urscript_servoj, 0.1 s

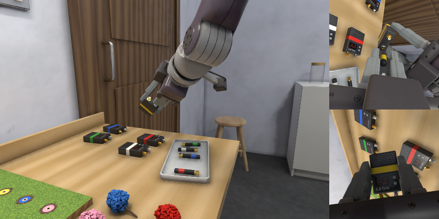R joints -9 64 22 70 147 19 116, 636 -57 110, 60 28 -75, -72 -22 -65, 44. L joints -10 42 72 43 136 39 -104, 579 -3 138, 64 -56 -53, -3 -70 71, 18. Torso joints 823. Camera 350 485 228, 40 -89 -22, -91 -41 -1
servoj([-0.1584, 1.1195, 0.3822, 1.2186, 2.5655, 0.3316, 2.0162]) # right
rq_move(136) # right
servoj([-0.1774, 0.7287, 1.2486, 0.7447, 2.3713, 0.6803, -1.8156]) # left
rq_move(207) # left
set_torso([0.823])

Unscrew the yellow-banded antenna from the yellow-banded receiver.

rq_move(162) # right
servoj([-0.1761, 0.7059, 1.3328, 0.6407, 2.3222, 0.6486, -2.2475]) # left
